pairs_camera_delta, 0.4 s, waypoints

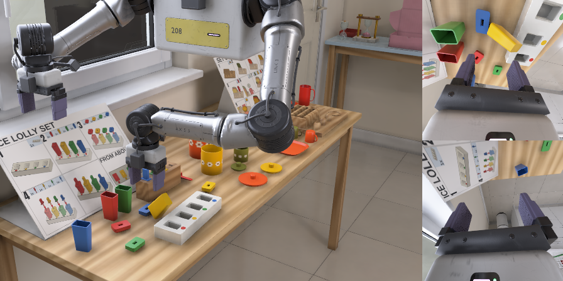R -410 -75 1250, -1 92 38, 88 19 -43, 94. L -171 109 1360, -1 93 38, 88 19 -44, 64. Base. Camera 747, 1 -92 -38

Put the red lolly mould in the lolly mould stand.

R: position x=+0 y=+1 z=+0 | L: position x=-101 y=+6 z=+24 rotation rx=+0.0 ry=-0.6 rz=-0.3 | base forward=+0 left=+0 turn_left=+0.0
